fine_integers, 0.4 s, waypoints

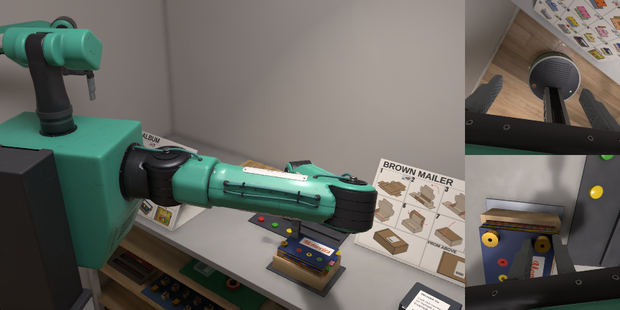R 381 -535 97, 0 -1 -100, 99 -15 0, 28. L 454 212 471, 0 0 -100, 0 -100 0, 110. Base. Camera -703 -574 893, 87 20 -44, 22 -98 0
38125,-53543,9747,23821,20415,-155,2829,45395,21151,47056,-31412,-8,35,11000,0,0,0

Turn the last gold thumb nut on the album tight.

38088,-53523,9749,25586,18209,-161,1229,45376,21143,47061,-31419,-8,49,11000,0,-1,-2
